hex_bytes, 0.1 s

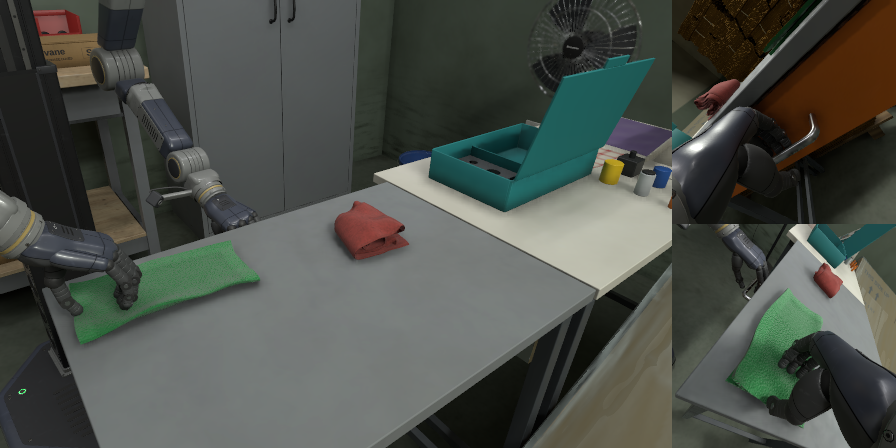R -312 423 519, 2 100 1, 83 -3 56, 40, tips 16 19 124, 21 74 125, 4 74 125, -12 75 122, -28 77 109. L -168 542 795, 33 92 -23, -62 39 68, 29, tips 15 -23 125, 21 -68 126, 4 -67 125, -12 -68 122, -28 -70 110. Base. Camera 1262, 2 49 87, 100 -3 0

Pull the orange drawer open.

800800800800800800B148068647F48017CB8008027EE7F480080080080080080080180B7EF800800800B867FC7E77F1800800800800800800800800800800800800800800800
